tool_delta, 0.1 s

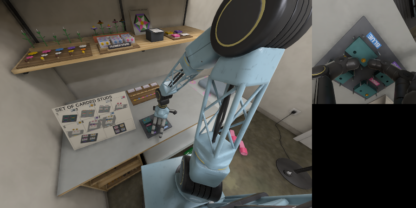R 38 687 457, -3 100 -8, -29 -9 -95, 16, tips 0 -22 158, 30 124 157, 0 17 160, -30 121 160. Base. Camera 1496, 0 72 69, 100 0 0

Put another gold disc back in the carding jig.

R501500498500500500498t500502500i500500500m500500500r500504496 B500500500
